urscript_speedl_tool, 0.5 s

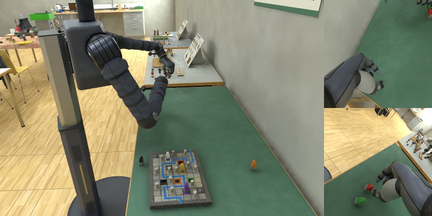R -71 657 1293, -1 100 0, -36 0 93, 8, tips 14 30 124, 15 64 126, 7 44 74, -10 40 66, -22 39 60. L 23 590 1665, 0 100 0, -70 0 71, 8, tips 15 -30 124, 15 -64 126, 6 -43 74, -10 -40 66, -21 -39 60. Base. Camera 732, -2 46 89, 100 3 0

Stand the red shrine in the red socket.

speedl(in_tool([-0.001, 0.000, 0.057, -0.01, -0.02, 0.00]), a=5) # right
rq_move(232) # right
set_thumb([0.000, 0.000, 0.000]) # right
set_index([0.000, 0.000, 0.000]) # right
set_middle([0.000, 0.000, 0.000]) # right
set_ring([0.000, 0.000, 0.000]) # right
set_little([0.000, 0.000, 0.000]) # right
speedl(in_tool([0.000, 0.000, 0.000, 0.00, 0.00, 0.00]), a=5) # left
rq_move(233) # left
set_thumb([0.000, 0.000, 0.000]) # left
set_index([0.000, 0.000, 0.000]) # left
set_middle([0.000, 0.000, 0.000]) # left
set_ring([0.000, 0.000, 0.000]) # left
set_little([0.000, 0.000, 0.000]) # left
set_base([0.000, 0.000, 0.000])
